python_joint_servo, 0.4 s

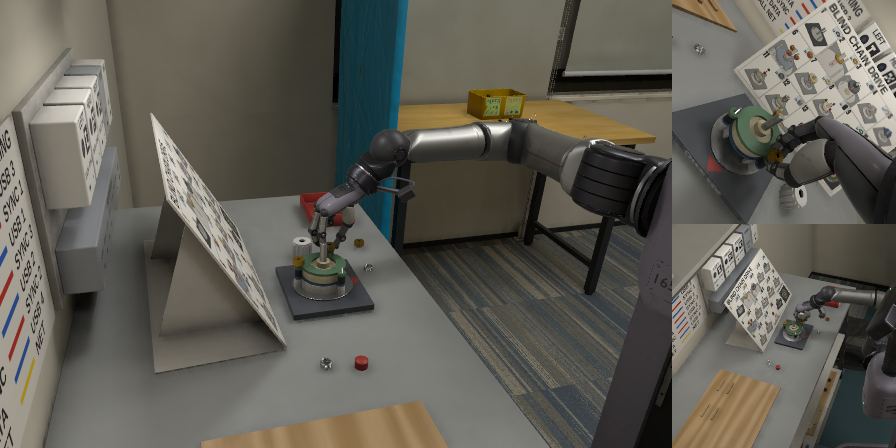R joints 101 119 81 114 -99 -50 6, 368 -480 73, 11 -2 -99, 98 -17 11, 11, tips 12 27 104, 21 50 105, 6 50 105, -8 34 51. Torso joints 657. Base. Camera 872 263 546, -51 -74 -43, -83 56 4
arm.servo_j([1.762, 2.074, 1.420, 1.985, -1.728, -0.866, 0.113])
arm.gripper.move(0.011)
arm.move_thumb(0.012, 0.027, 0.104)
arm.move_index(0.021, 0.050, 0.105)
arm.move_middle(0.006, 0.050, 0.105)
arm.move_ring(-0.008, 0.034, 0.051)
torso.move(0.657)
base.move(0.000, 0.000, 0.000)

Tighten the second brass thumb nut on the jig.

arm.servo_j([1.775, 1.899, 1.367, 2.163, -2.381, -1.409, 1.355])
arm.gripper.move(0.000)
arm.move_thumb(0.015, 0.046, 0.097)
arm.move_index(0.018, 0.040, 0.101)
arm.move_middle(0.005, 0.038, 0.100)
arm.move_ring(-0.008, 0.034, 0.049)
